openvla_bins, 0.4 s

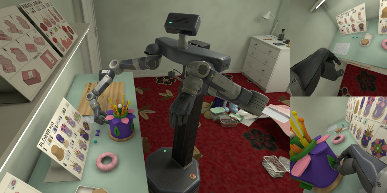R -250 173 1309, 83 56 2, -32 50 -81, 0, tips 15 37 124, 16 55 125, 7 43 70, -10 40 63, -21 39 57. L 125 112 789, 0 85 52, 62 -41 67, 6, tips 15 -31 124, 16 -62 125, 6 -43 74, -10 -40 66, -21 -39 59. Base. Camera 1730, 0 -85 -53

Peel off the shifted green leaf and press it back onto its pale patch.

128 128 128 128 128 128 25 129 123 128 128 131 128 128 128 129 128 128 129 128 128 130 128 128 128 128 128 128 19 128 128 128 128 128 128 128 128 128 128 128 128 128 128 128 128 128 128
